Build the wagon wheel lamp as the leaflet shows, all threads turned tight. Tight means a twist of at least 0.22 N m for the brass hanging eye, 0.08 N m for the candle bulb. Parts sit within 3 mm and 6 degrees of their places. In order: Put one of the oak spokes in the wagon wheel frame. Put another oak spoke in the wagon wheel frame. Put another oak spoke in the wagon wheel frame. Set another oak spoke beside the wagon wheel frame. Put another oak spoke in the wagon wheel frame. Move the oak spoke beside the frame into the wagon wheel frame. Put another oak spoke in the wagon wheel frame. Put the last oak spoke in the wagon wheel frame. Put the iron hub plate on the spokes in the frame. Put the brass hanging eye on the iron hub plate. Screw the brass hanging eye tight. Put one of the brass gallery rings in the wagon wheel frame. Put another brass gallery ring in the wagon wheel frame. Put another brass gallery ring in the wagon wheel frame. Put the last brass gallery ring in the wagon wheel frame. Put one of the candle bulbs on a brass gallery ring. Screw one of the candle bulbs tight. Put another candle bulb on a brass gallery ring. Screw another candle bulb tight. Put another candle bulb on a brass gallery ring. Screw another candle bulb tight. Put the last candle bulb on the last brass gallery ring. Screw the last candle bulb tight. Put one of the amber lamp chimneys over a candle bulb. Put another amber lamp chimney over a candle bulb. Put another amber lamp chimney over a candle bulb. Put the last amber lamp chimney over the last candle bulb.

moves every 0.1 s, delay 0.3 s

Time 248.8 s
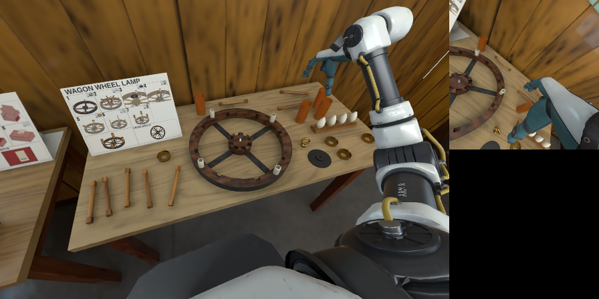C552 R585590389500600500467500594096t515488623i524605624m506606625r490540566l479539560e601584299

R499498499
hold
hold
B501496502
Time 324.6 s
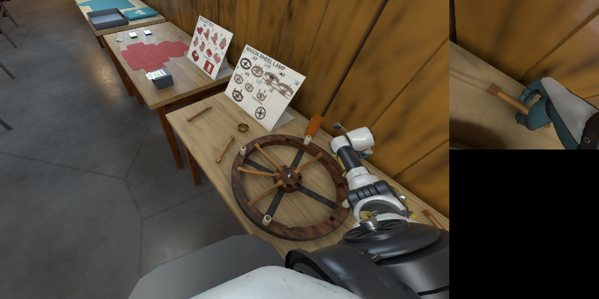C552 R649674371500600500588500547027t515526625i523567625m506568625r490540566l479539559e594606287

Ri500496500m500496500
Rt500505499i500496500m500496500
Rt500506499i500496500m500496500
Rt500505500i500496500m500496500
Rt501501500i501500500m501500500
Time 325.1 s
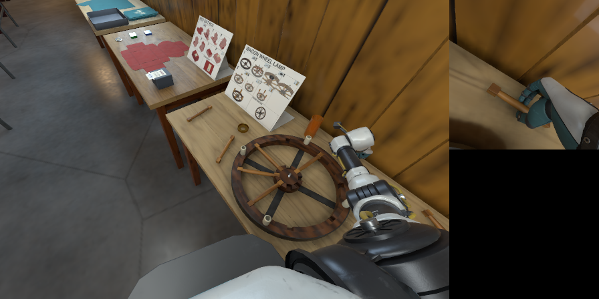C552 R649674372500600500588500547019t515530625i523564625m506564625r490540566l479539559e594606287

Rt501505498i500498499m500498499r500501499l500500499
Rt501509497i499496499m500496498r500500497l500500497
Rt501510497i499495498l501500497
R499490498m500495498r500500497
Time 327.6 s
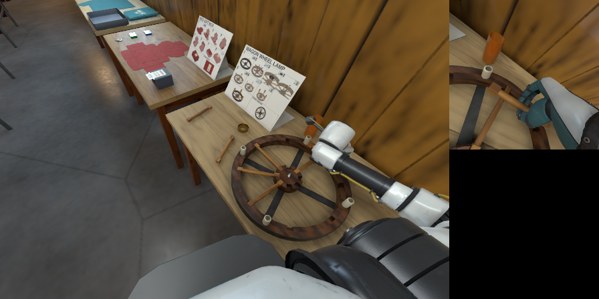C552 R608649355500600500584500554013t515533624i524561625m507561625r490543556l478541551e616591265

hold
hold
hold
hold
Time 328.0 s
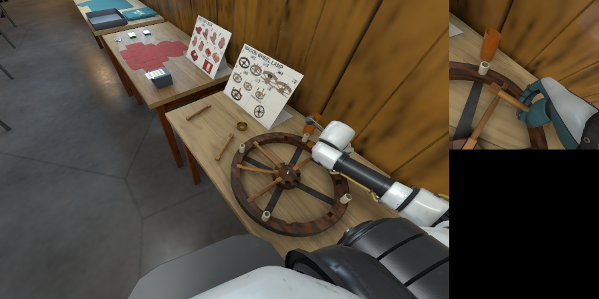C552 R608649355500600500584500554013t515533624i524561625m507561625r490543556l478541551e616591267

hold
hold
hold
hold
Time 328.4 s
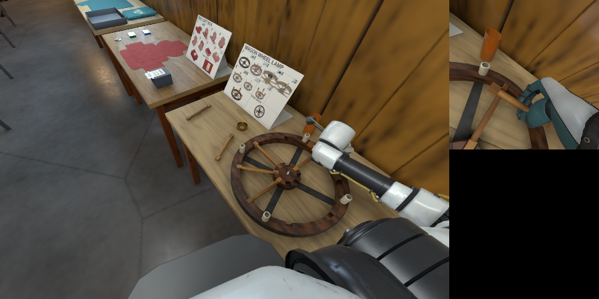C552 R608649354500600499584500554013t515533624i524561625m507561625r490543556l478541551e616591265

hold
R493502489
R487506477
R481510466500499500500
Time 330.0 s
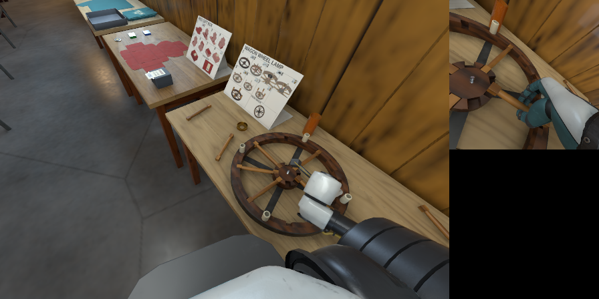C552 R590661320499600500583500556013t515533624i524561625m507561625r490543556l478541551e613601238

hold
R497500501
hold
hold
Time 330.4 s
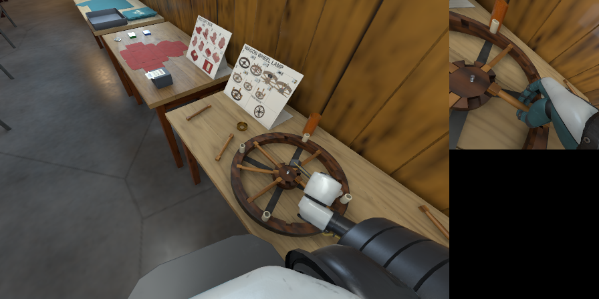C552 R589661319499600500583501556013t515533624i524561625m507561625r490543556l478541551e612600238

hold
R498501501497500500500
R498502501495499500500
R498502502
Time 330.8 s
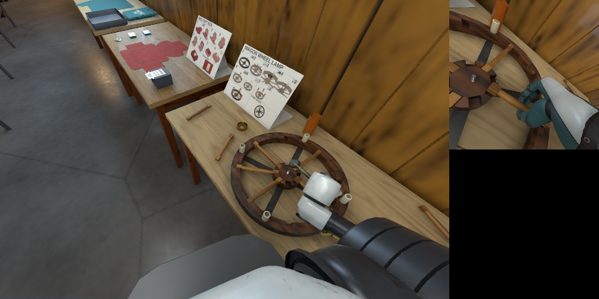C552 R589661320499600500583501556013t515533624i524561625m507561625r490543556l478541551e611602238

R498503501498500500500
R498504500
R498504500
R499503501
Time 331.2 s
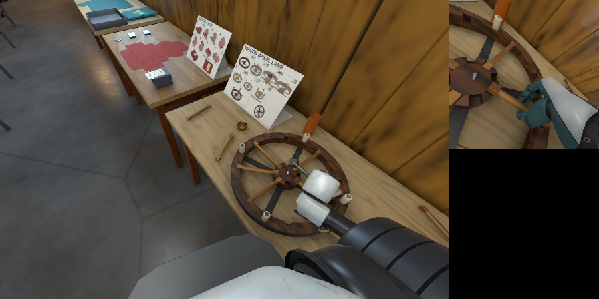C552 R589662320499600496583503556013t515533624i524561625m507561625r490543556l478541551e610603239

R499501501
hold
hold
R498503500500500501500
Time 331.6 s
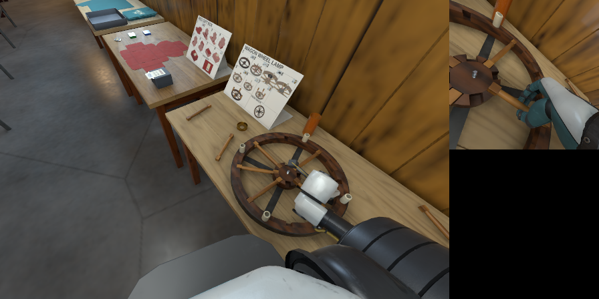C552 R589664320499600495583504556013t515533624i524561625m507561625r490543556l478541551e608606238

R499507500
R499509500500500501500
R498507501
R498504501
hold
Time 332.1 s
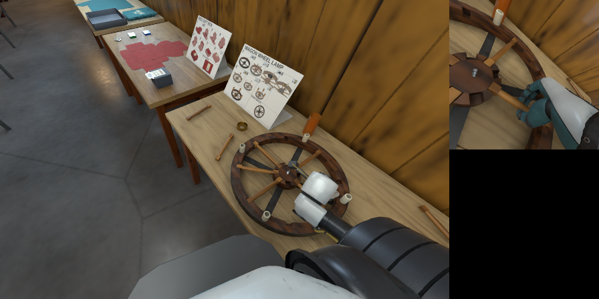C552 R589666320498600495583505556013t515533624i524561625m507561625r490543556l478541551e607607237

hold
Rt501505499i500498500m500497499
Rt500499500i500499500m500499500
R499499501t500498500i500502500m500502500
Rt500496500i500504500m500505500
Rt500496500i500505500m500505500
Ri500503500m500504500
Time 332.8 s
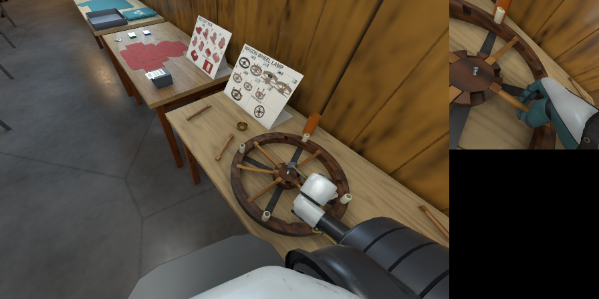C552 R589668320497600495583505556015t515532624i524561625m507561625r490543556l478541551e606609236

Ri500502500r500499502l501498503
Rt500498500i500502500m500501500r500498506l501498505
Rm500501500r500498505l500499504
R499497500r500497504l500500502
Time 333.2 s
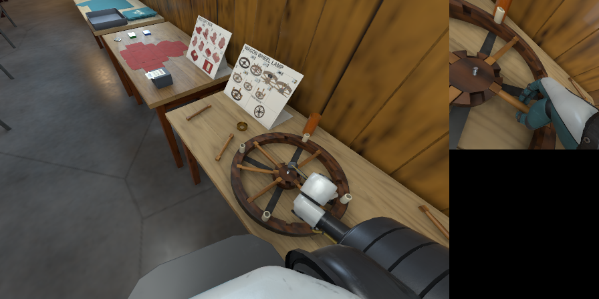C552 R589668320497600495583505556024t515527624i524566625m507567625r490543556l478541551e606608236

R499490501r500498503l500500502
R499478503500498500500r500499503
R498476515500494500500
R496482535500488500500l500500502
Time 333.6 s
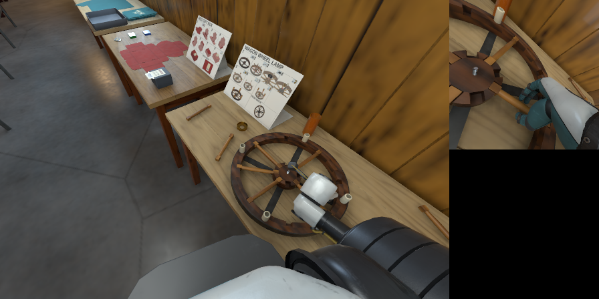C552 R589667320497600495583505556026t515526624i524568625m507568625r490540562l478540555e607607237

R495491551500484500500r500501502
R495495558500481500500
R495498559501479499500l501500501
R496498560501477499500
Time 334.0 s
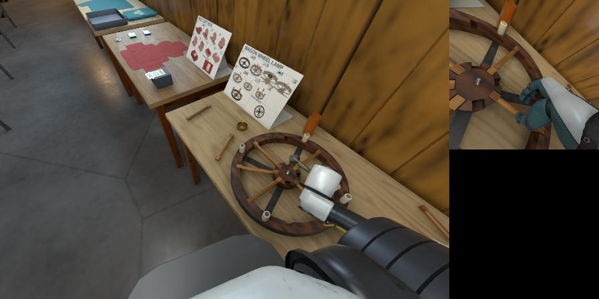C552 R589660329498600495576505565027t515526624i524568625m507568625r490539564l478539558e612601248

R495499560501475500500
R495499559501474500500
R492499559502473500500
R488499557502473500500
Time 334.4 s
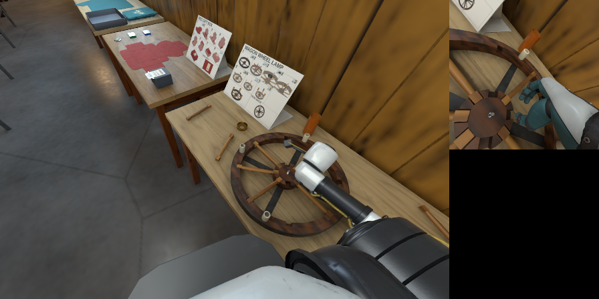C552 R588659352500600495554505584027t515526624i524568625m507568625r490540566l479539559e603611259

R480499555502472500500
R472499551502471500500
R463499544502471500500
R454499536502471500500
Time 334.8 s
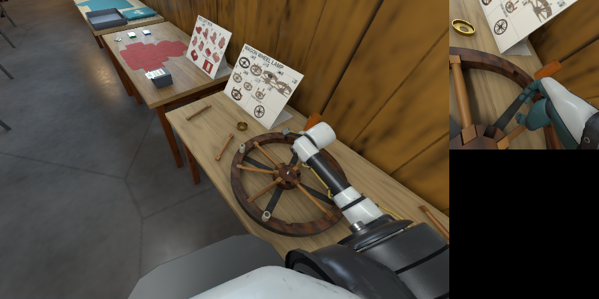C552 R585659372501600496524504597027t515526624i524568625m507568625r490540566l479539559e594615271

R446499525501471501500
R443498515501472501500
R441498505501472501500
R441498498501473500500
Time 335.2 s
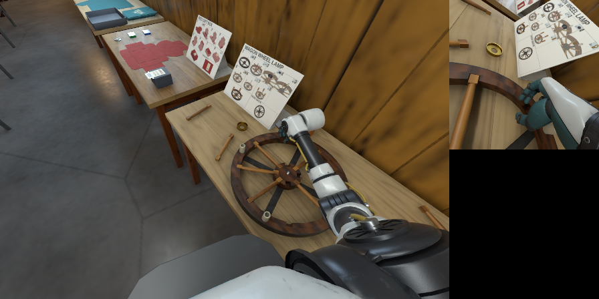C552 R572660391502600498485503599027t515526624i524568625m507568625r490540566l479539559e578616288

R441498493501473500500
R441498491501475501500
R441498490500476501500
R441498490500477501500
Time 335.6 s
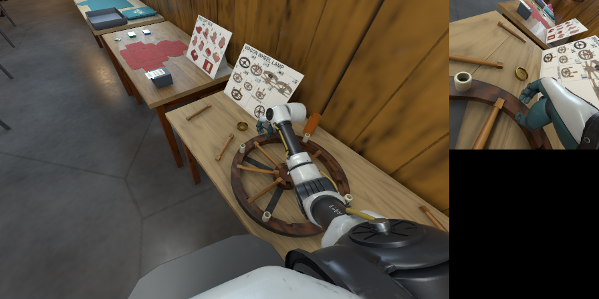C552 R549660394501600499448502586027t515526624i524568625m507568625r490540566l479539559e564616296

R443499491500479501500
R446501491500482501500
R455505492500485500500
R469510494500489500500
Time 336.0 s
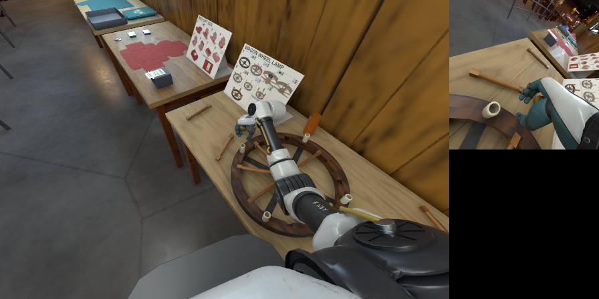C552 R523660391501600500420501560027t515526624i524568625m507568625r490540566l479539559e547616300

R483511496500493501500
R493506497
hold
hold
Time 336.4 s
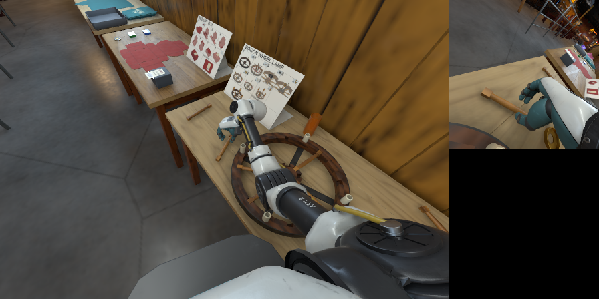C552 R507663389501600499410501544027t515526624i524568625m507568625r490540566l479539559e539613302

hold
hold
hold
R500498499
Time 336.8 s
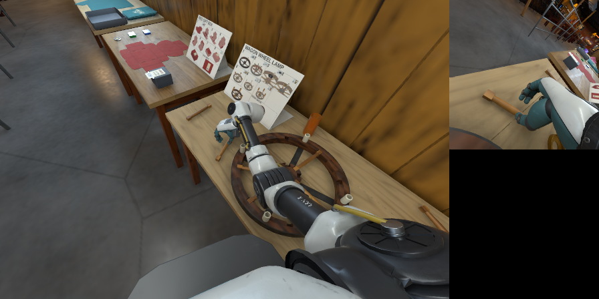C552 R506664388500600500410500543027t515526624i524568625m507568625r490540566l479539559e538613302

R501497498
hold
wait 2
R500509499
R500520499
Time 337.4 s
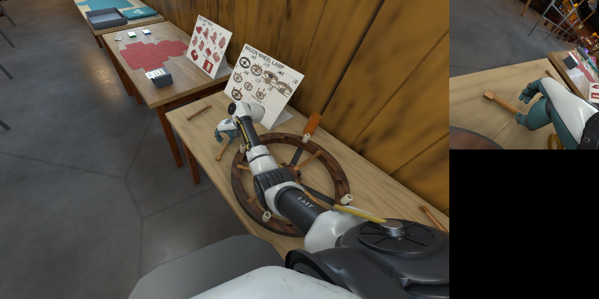C552 R507664388500600500410500543027t515526624i524568625m507568625r490540566l479539559e539614302

R499524498
R499518499
R499510499
hold
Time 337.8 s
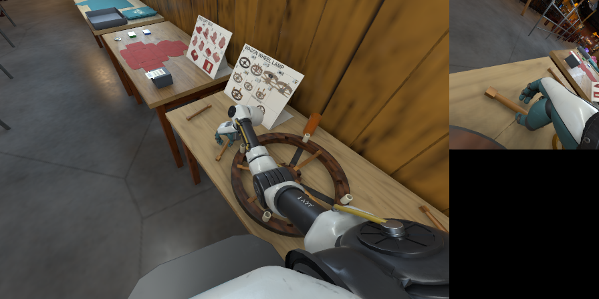C552 R507671388500600499410500543027t515526624i524568625m507568625r490540566l479539559e538613302

hold
R500498498
hold
hold
Rt500505500i500496500m500496500
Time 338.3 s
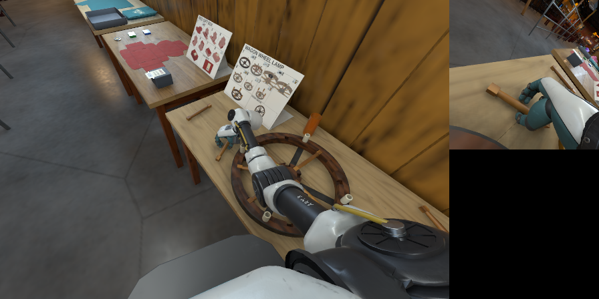C552 R507674388500600500410500543027t515526624i524568625m507568625r490540566l479539559e538613303

hold
Ri500496500m500495500
Rt500504500i500496500m500495500
Rt500504500i500496500m500495500
Rt500504500i500496500m500495500
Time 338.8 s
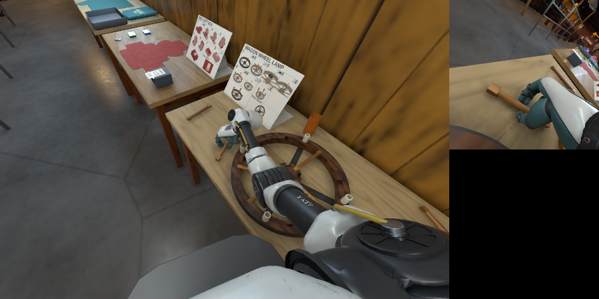C552 R507674388500600500410500543020t515530624i524564625m507564625r490540566l479539559e538613303

Rt500499500m500501500
Rt501505499i499499500m499498499
Rt501510497i499497499m499496498r500500497l500500498
Rt501512497
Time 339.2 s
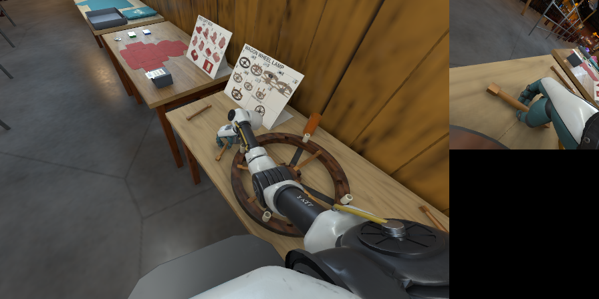C552 R507673388500600500410500543015t515531625i524561626m507561626r490540566l479539559e538613303

R499491499i499495498m500494498r500500497l501500497
R499477499r500500497
R500461499501499500500r500500497l501501498
R500450499500498499500r500500497l500500498
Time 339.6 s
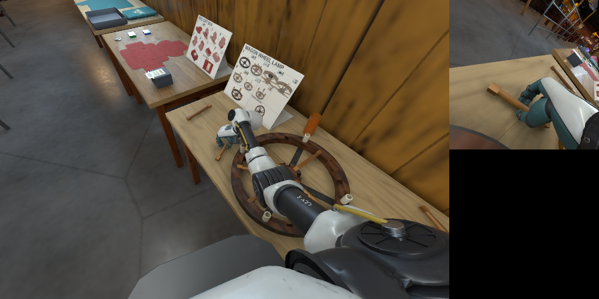C552 R507673388500600500410500543013t515532624i524561625m506561625r490540563l479539557e538613302

R508447497500497499500
R521451495500496500500r500500497l500500498
R537464492500496500500
R549478491499495500500
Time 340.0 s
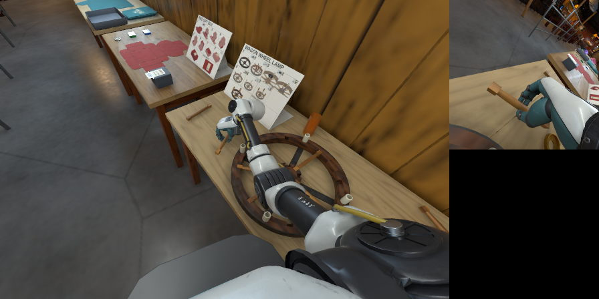C552 R508655388500600500409500541013t515532624i523561625m506560625r490540560l479540554e540613302

R555490490499495500500r500501498l500501498
R556496489500495501500
R556498489500495501500
R556498489500495500500t500511497r499502499l500501499
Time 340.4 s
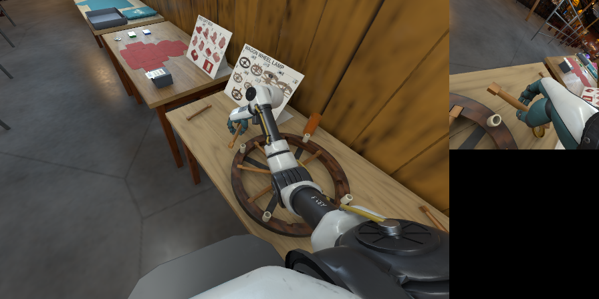C552 R526646385500600500406500535013t515532624i523561625m506560625r490540558l479540552e556613302

R556498489499495500500
R557498488499495500500
R557500489500495500500
R557504489500495500500
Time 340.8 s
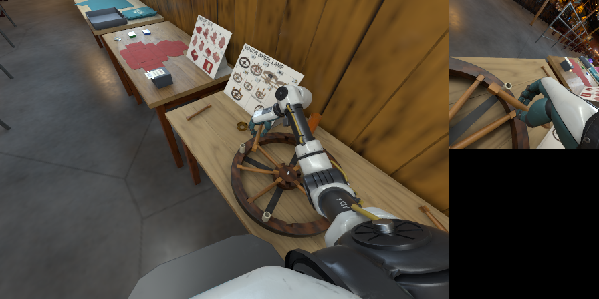C552 R548646381500600500404500528013t515532624i523560625m506560625r490542556l478542551e575609299

R549514490500496500500
R539525492500497500500
R525532494500497499500
R511531497
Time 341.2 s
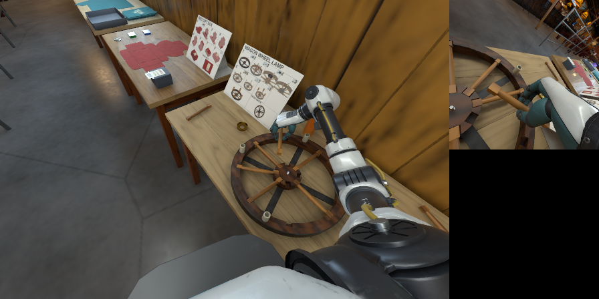C552 R570648377499600500402499522013t515532624i523560625m506560625r490542556l478542551e589603296

R502522498
R500510498500499500500
R499501498
hold
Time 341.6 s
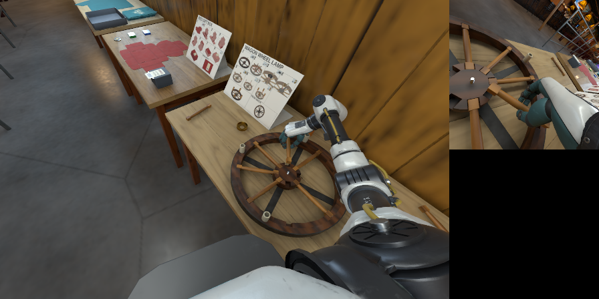C552 R577661376500600500402500519013t515532624i523560625m506560625r490542556l478542551e587603297

hold
hold
hold
R499499499500500498500
R500500499501500496500
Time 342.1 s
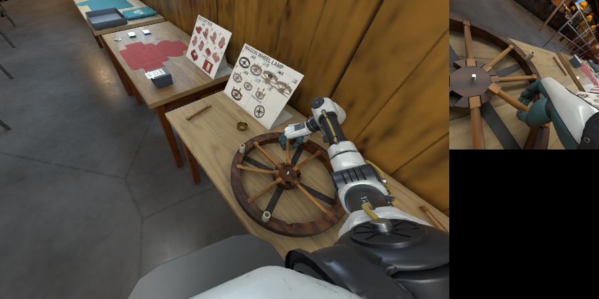C552 R577661376499600500402500518013t515532624i523560625m506560625r490542556l478542551e586603297

R500500499
R500501498
R499502498
R499503498
R499502499
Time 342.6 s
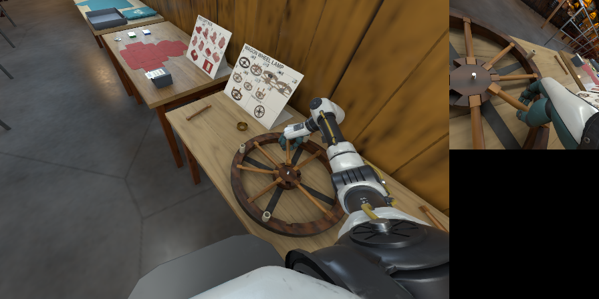C552 R577662376503600500402503518013t515532624i523560625m506560625r490542556l478542551e586604297

hold
hold
hold
hold
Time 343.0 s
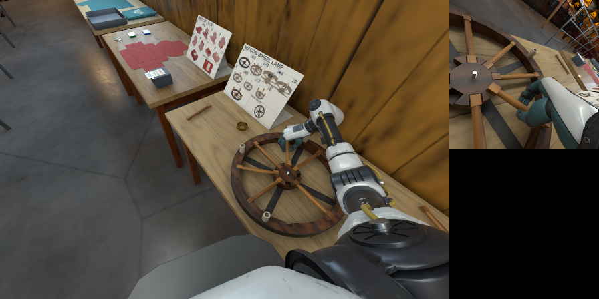C552 R577664376503600500402503518013t515532624i523560625m506560625r490542556l478542551e585604297

hold
R499502499499500499500
R499506499498500499500
R499507499
R499506499
R499503498
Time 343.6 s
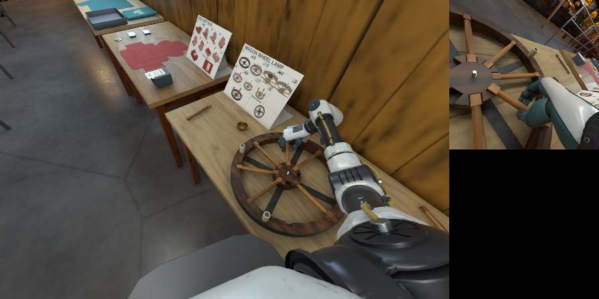C552 R577665376504600499402504518013t515532624i523560625m506560625r490542556l478542551e583604299

hold
hold
hold
hold
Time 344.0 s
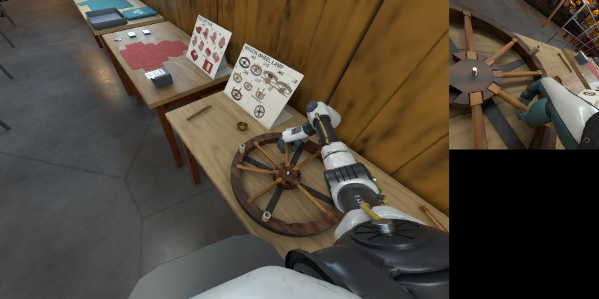C552 R577668376504600498402504518013t514532624i523560625m506560625r490542556l478542551e582604299

hold
hold
Rt499510497i500496499r500501500
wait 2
Rt500505499i500498500m500497499
R499497498t501500500i499500500m500499500r500499500
Rt500498500i499502500m500502500
Rt500496500i500504500m500504500
Rt500494500i500507500m500508500r500499502l500499501
Rt500495500i500505500m500506500l501497503
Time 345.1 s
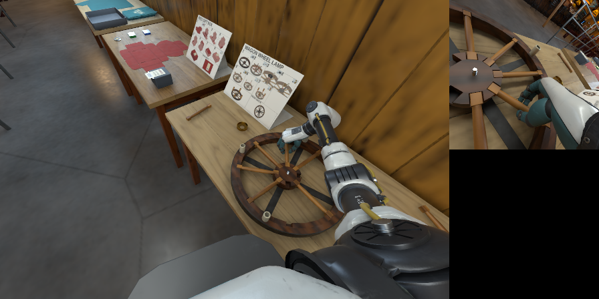C552 R577667376504600498402504518016t515530625i523561625m507561626r490542556l478542551e583605299

Rt501498500i500503500r500499506l501498505
Rr500499504
Rl500500502
R499496499r500500502l500500503
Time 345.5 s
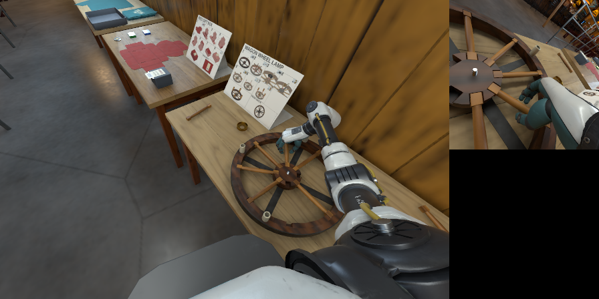C552 R577667376504600498402504518027t514525625i523568625m507568626r490541559l479539554e583605299

R499490500500502500500r500500502
R497479502500505500500r500500502
R492476507500513500500r500500502l500500502
R486481515501523501500r500500502
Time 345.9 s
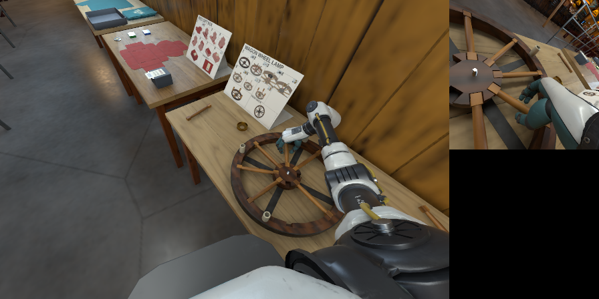C552 R577667376504600498402504518027t515526625i523568625m507568626r490540562l478539557e583605299

R481488520501530501500r500500502
R479492522501534502500l501500501
R480494522502534501500
R481494522502532501500
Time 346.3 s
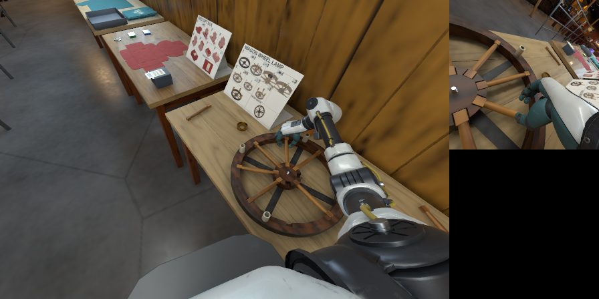C552 R573659382502600498411503545027t515526625i523568625m507568626r490540565l478539559e585606295

R481494520502528501500
R482494518501523500500
R487495513501515500500
R494496506501507500500
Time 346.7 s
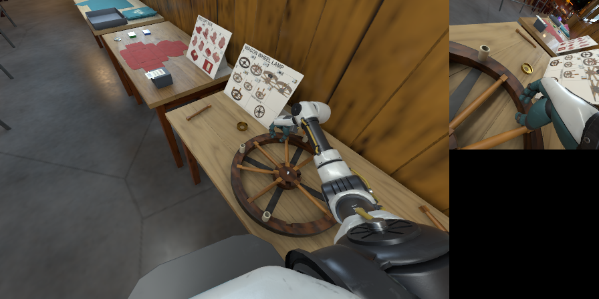C552 R566658390500600499435501576027t515526625i523568625m507568626r490540566l479539560e581610294

hold
R500499498
hold
hold
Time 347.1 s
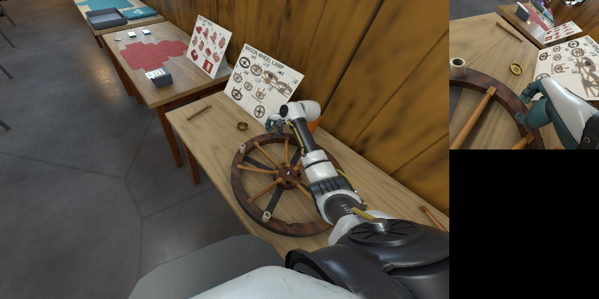C552 R562657394500600500450500587027t515526625i523568625m507568626r490540566l479539560e575613295

hold
B502500501
B507502504
B513505508
B521507511
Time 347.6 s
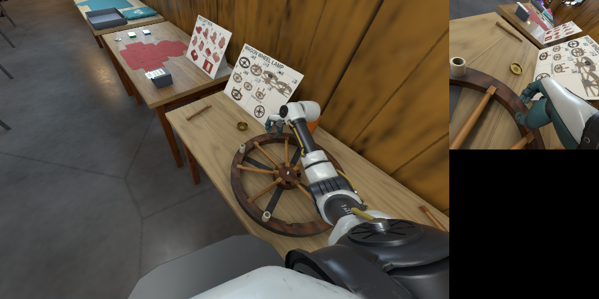C552 R562657394500600500450500586027t515526625i523568625m507568626r490540566l479539560e574613295

B528508515
B533510519
B537513522
B542514524
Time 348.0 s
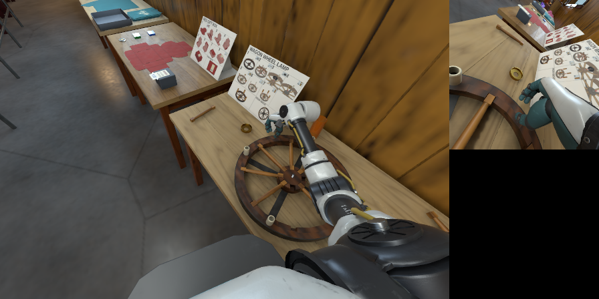C552 R562656395500600501450499586027t515526625i523568625m507568626r490540566l479539560e573613296

B544514525
B546515526
B547516527
B546515526
